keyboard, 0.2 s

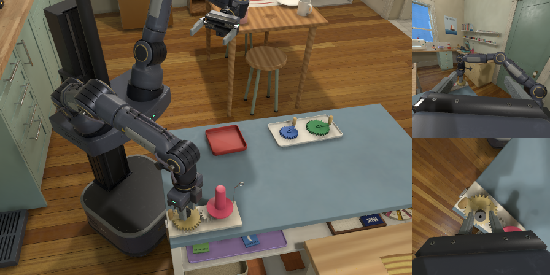R -62 869 631, 0 100 -1, 52 0 85, 35. L 5 547 1087, -48 7 -87, -88 -4 48, 110. Base. Camera 1786, -1 68 74, 100 1 0

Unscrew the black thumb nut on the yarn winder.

R> e24
